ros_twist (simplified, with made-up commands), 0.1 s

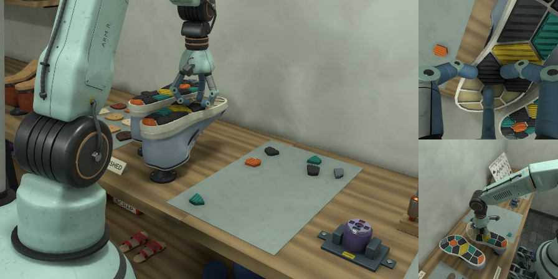R 402 154 175, -1 1 -100, -6 100 1, 36, tips 0 -25 133, 23 14 133, -23 14 133. Base. Camera -301 -620 542, 63 66 -41, 72 -70 0

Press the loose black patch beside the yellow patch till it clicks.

twist: {linear: {x: 0.000, y: 0.000, z: 0.000}, angular: {x: 0.00, y: 0.00, z: 0.00}}
gripper: {position: 0.028}
thumb: {thumb_x: 0.000, thumb_y: 0.013, thumb_z: 0.000}
index: {index_x: -0.032, index_y: -0.020, index_z: -0.002}
middle: {middle_x: 0.031, middle_y: -0.028, middle_z: 0.001}
cmd_vel: {linear: {x: 0.000, y: 0.000}, angular: {z: 0.00}}
